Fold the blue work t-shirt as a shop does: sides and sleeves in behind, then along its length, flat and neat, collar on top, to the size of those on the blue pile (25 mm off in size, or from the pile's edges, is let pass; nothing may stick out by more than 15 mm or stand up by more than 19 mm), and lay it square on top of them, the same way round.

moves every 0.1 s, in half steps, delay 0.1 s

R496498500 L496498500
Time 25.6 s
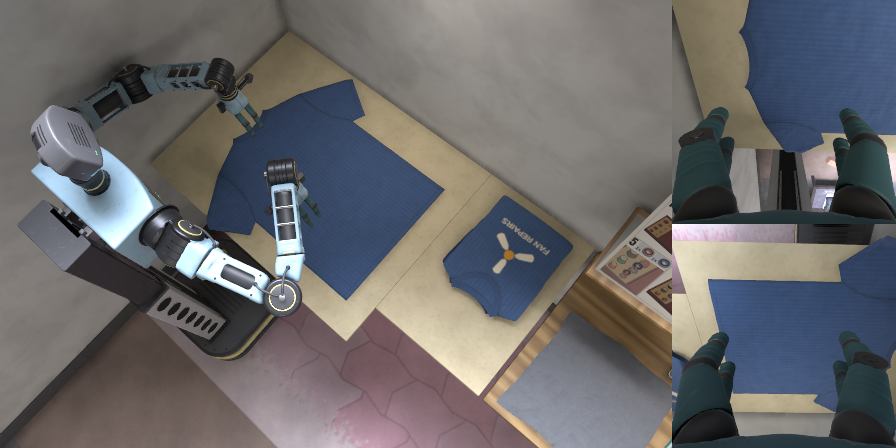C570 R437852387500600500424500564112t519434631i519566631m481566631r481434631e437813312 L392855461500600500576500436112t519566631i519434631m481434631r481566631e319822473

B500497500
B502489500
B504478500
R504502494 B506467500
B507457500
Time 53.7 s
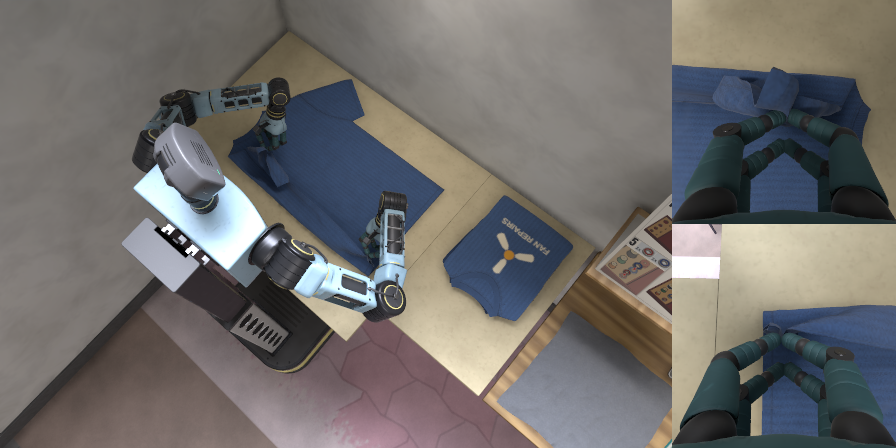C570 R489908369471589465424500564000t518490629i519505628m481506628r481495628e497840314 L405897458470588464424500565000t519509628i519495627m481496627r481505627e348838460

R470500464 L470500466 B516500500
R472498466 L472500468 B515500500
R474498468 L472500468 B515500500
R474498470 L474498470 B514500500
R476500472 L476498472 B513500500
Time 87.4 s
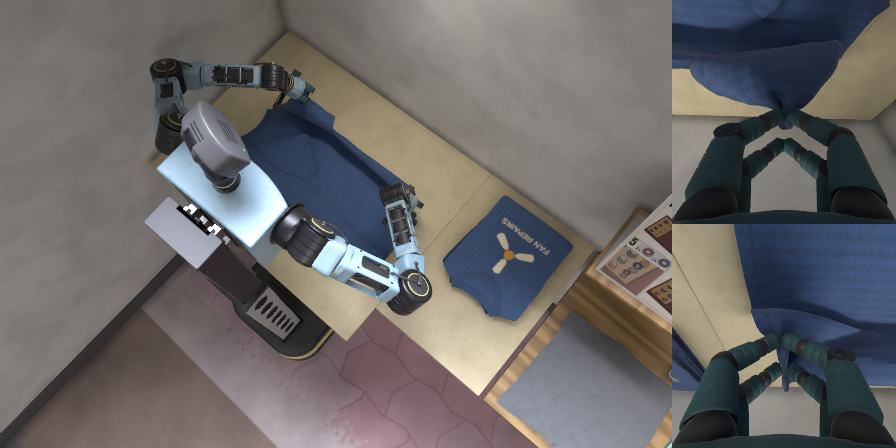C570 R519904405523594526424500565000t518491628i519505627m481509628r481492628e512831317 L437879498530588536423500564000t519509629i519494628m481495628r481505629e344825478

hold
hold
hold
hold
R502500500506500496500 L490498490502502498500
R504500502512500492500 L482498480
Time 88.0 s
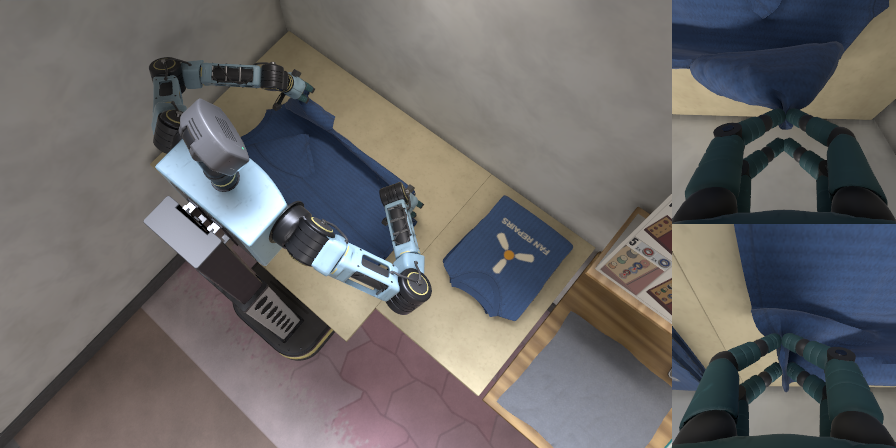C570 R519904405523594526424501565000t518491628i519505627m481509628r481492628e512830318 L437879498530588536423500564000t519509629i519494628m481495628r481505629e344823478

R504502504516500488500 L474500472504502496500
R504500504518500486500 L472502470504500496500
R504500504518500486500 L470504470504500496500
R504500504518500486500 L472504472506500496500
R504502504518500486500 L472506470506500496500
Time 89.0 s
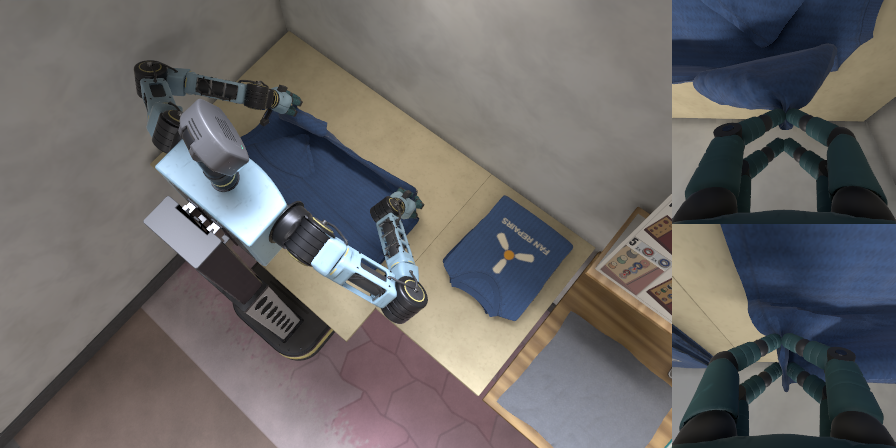C570 R521905407538580546424500565000t518491628i519505627m481509628r481492628e509830313 L427881487535584542424500565000t519509629i519494628m481495628r481505629e333821474

R498502496516500486500 L472512470506500494500
R496504496516500486500 L472516470506500494500
R496504494516500486500 L472520468508500494500
R496504494516500486500 L472522470508500494500
R496504494516500488500 L472526470508500492500
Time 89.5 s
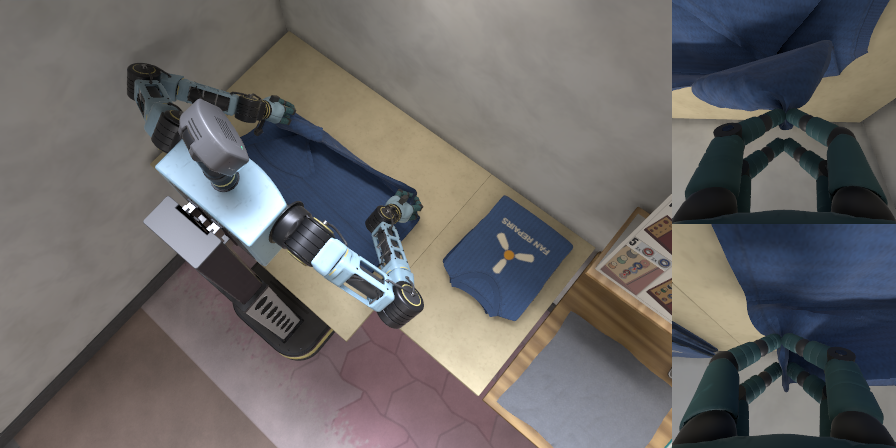C570 R521905407546571554424500565000t518491628i519505627m481509628r481492628e507832310 L422884482539580545424500565000t519509629i519494628m481495628r481505629e328819471

R496504494516500488500 L472528470508500492500
R496504494516500488500 L472532470510500492500
R496504494516500488500 L472532472510500492500
R496504494514500488500 L472534472510500492500
R496502494514500488500 L474534474510500492500
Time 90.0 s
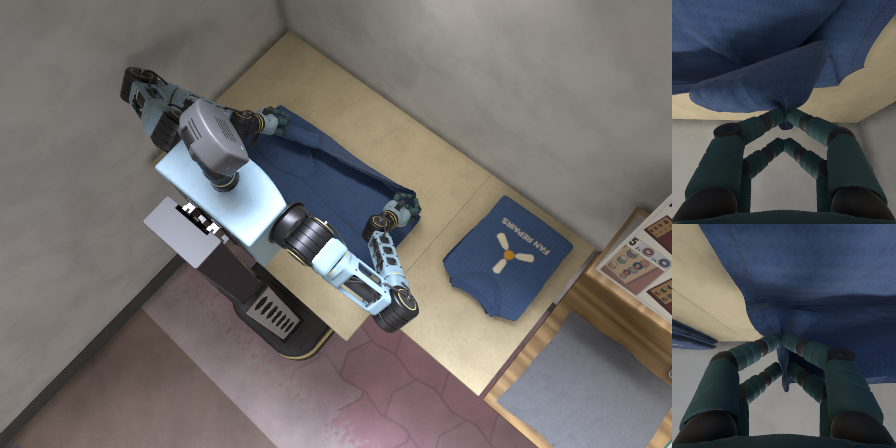C570 R520906406551561561424499564000t518491628i519505627m481509628r481492628e504834308 L416890477543575550424500565000t519509629i519494628m481495628r481505629e325820469

R496502494514500488500 L476534474508500494500
R494502494514500488500 L478534476508500494500
R494500494512500488500 L478534476508500494500
R494500492512500490500 L478536478508500492500
R492500492512500490500 L478538478508502492500
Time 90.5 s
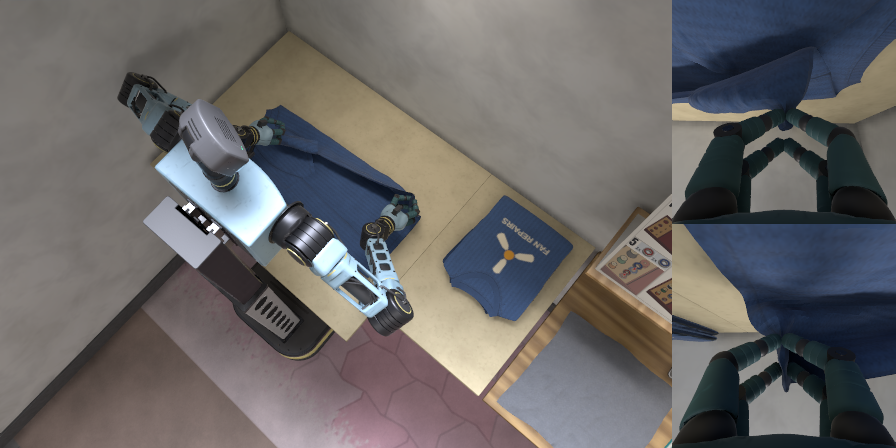C570 R520906405555551566423500564000t518491628i519505627m481509628r481492628e501836306 L412897472546570554424500565000t519509629i519494628m481495628r481505629e323823466

R492500490512500490500 L480540480508502492500
R492500490512500490500 L480542480508500494500
R492502488512500490500 L482542480508500494500
R490500490512500492500 L482542480508500494500
R490500490510500492500 L484542482508500494500
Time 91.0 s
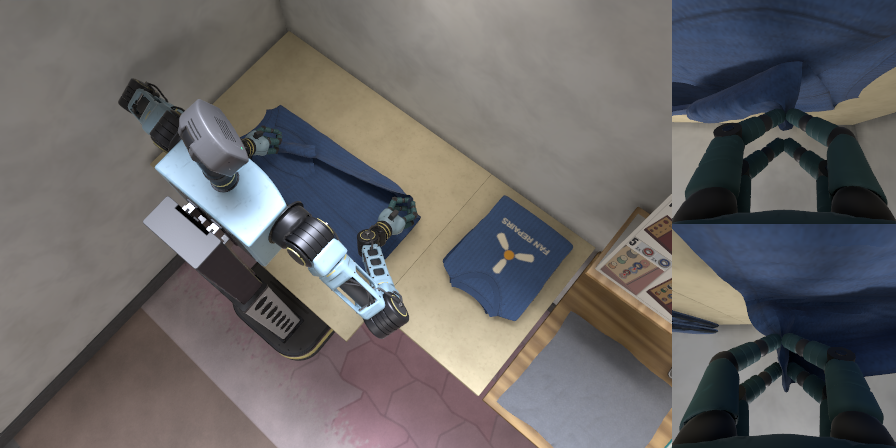C570 R519906404558542570423500564000t518491628i519505627m481509628r481492628e498838305 L409905469550565558424500565000t519509629i519494628m481495628r481505629e323827463

R492500492 L488532486
hold
L496506496
hold
hold
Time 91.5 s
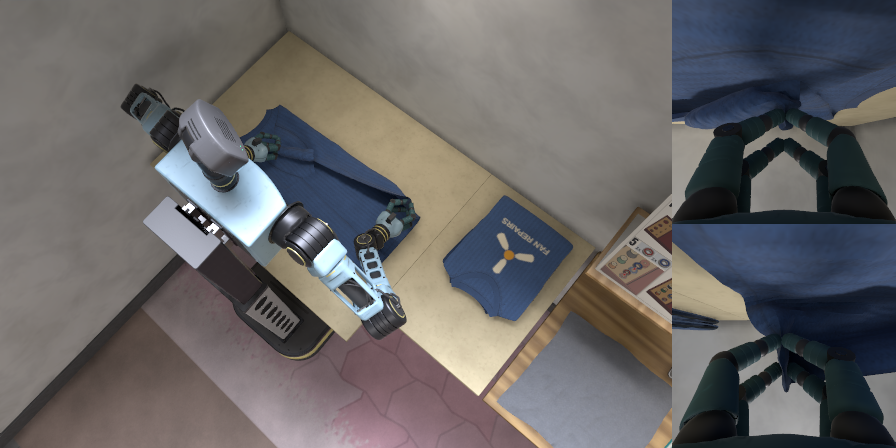C570 R517907403559538571423500564000t518491628i519505627m481509628r481492628e496839304 L407909467551562560424500565000t519509629i519494628m481495628r481505629e323831461

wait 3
L500496502
R504498502 L508478510
R506498506 L516458520498500502500
R510498510498500502500 L524444528496500504500
R510498512 L530440534494500504500
R512498512498500502500 L534442538494500504500
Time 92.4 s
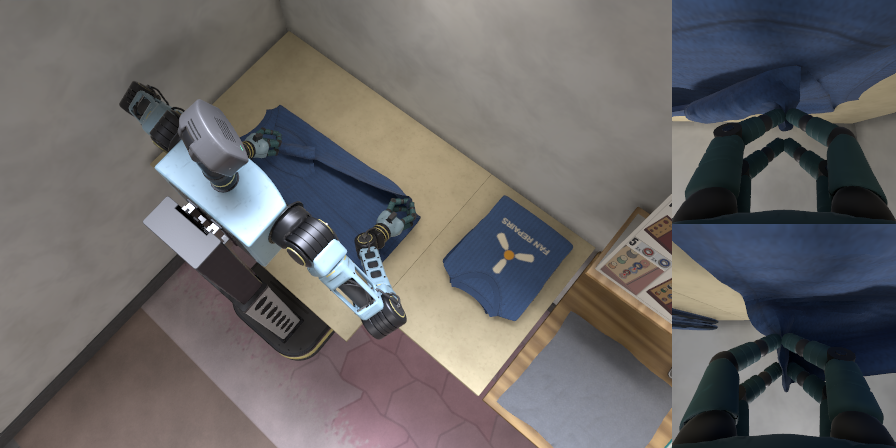C570 R518906404559538571423500564000t518491628i519505627m481509628r481492628e497839305 L409905470550563559424500565000t519509629i519494628m481495628r481505629e323828463

R510498512496500502500 L538444540496500504500
R510498512496500504500 L540450542496500504500
R510498512 L542454546496500504500e518484522
R510498512496500504500 L546458550494500504500
R510498512 L551460554494500504500
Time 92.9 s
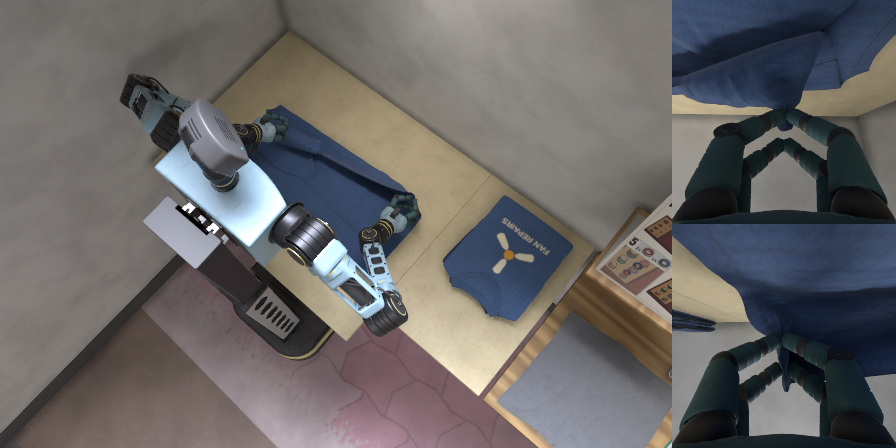C570 R520906406558541570423500564000t518491628i519505627m481509628r481492628e497839306 L416894478548567557424500565000t519509629i519494628m481495628r481505629e324824466

R510500512496500504500 L555464559494500504500
R510498512 L557466561494500506500
R510498512496500504500 L561470563494500506500
R510498512 L561474563494500504500
R510498512496500504500 L559480561494500504500
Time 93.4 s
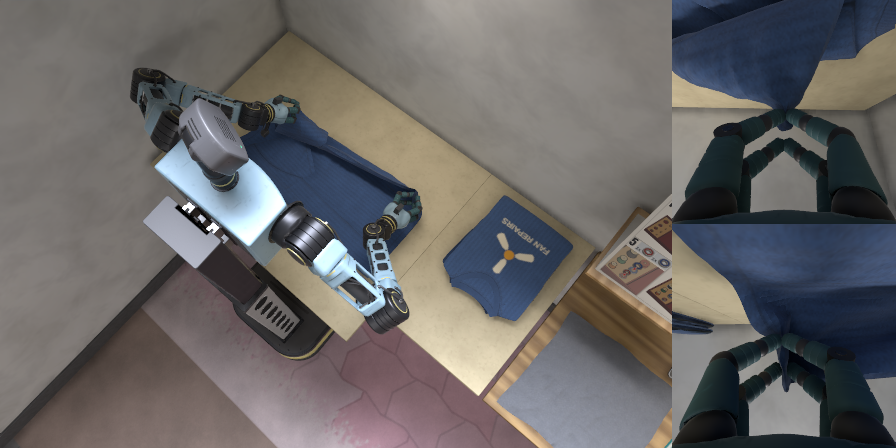C570 R523906409558544569423499564000t518491628i519505627m481509628r481492628e498840308 L427888489546571554424500565000t519509629i519494628m481495628r481505629e331824471

R512498512496500504500 L557486559
R512500512496500504500 L555492557496502502500
R510500512494500504500 L553496555496500502500t500485493i500521488m500520488r500479488
R510500512 L551502554t500482490i500525484m500524484r500475484
R510502512494500504500 L551504552498500502500t500479488i500528480m500528480r500472480
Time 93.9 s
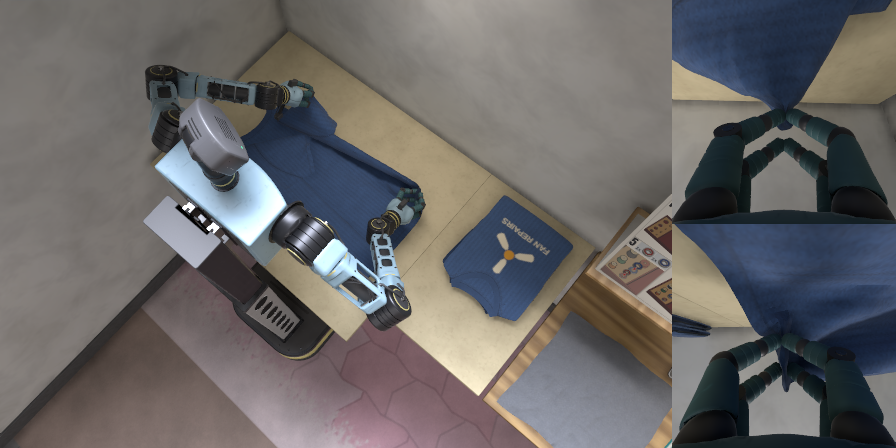C570 R525907411556547568423499564000t518491628i519505627m481509628r481492628e500840310 L438886502544574551424500565000t519509629i519494628m481495628r481505629e340827474

R510502512494500504500 L551508552498500502500t500476486i500532476m500531476r500468476
R512502512494500504500 L550510550498500502500t500474483i500535472m500534472r500466472
R510502512494500504500 L548514550498500502500t500473482i500536470m500535470r500464469
R512502512496500504500 L548516548498500502500
R510504512494500506500 L546522548e562508507
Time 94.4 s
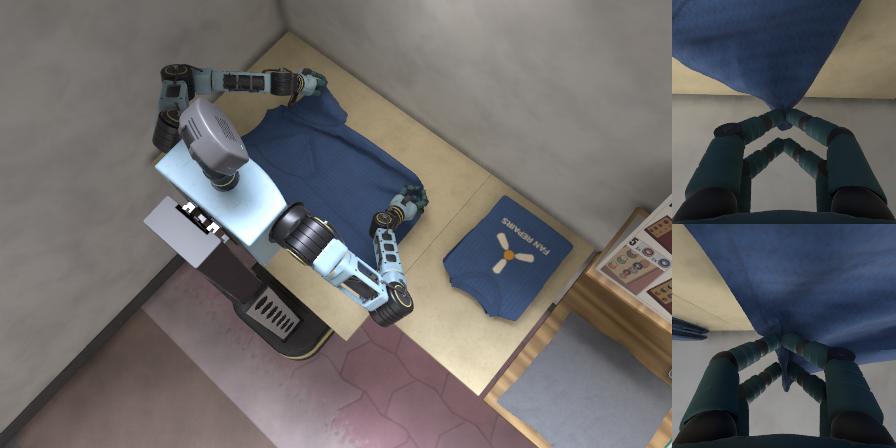C570 R527907414555552566423500564000t518491628i519505627m481509628r481492628e501840312 L449888512543575550424500565000t519509629i519494628m481495628r481504628e351830476

R510504512494500506500 L546526548
R510504512494500506500 L544530546
R510504512 L540530542500500500500
R504502504 L518516520
R498498498502500498500 L494498496502500498500
